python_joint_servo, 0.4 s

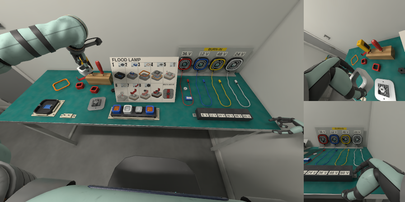R joints -17 67 18 72 143 -63 -1, 357 -591 109, 22 66 -72, 95 -31 0, 34, tips 13 7 104, 12 70 105, 5 37 62. L joints 84 74 -68 97 108 -128 139, 527 374 295, -9 6 -99, -53 -85 0, 31, tips 12 -9 104, 11 -67 105, 5 -38 53. Torso joints 278. Base. Camera 111 -2 598, 59 5 -80, 7 -100 -1
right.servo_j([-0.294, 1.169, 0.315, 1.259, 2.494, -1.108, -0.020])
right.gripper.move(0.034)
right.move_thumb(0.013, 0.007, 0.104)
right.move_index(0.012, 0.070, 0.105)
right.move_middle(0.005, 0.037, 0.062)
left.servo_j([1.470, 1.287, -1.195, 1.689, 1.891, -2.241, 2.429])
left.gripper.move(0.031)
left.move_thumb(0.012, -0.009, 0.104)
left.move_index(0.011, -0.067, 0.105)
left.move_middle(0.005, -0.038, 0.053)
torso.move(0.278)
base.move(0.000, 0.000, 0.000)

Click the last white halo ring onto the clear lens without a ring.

right.servo_j([-0.298, 1.171, 0.316, 1.266, 2.492, -1.103, -0.018])
right.move_index(0.012, 0.071, 0.105)
right.move_middle(0.005, 0.037, 0.061)
left.servo_j([1.468, 1.288, -1.193, 1.687, 1.889, -2.238, 2.424])
left.gripper.move(0.016)
left.move_thumb(0.013, -0.040, 0.097)
left.move_index(0.016, -0.036, 0.096)
left.move_middle(0.005, -0.037, 0.053)
base.move(-0.008, -0.016, 0.019)
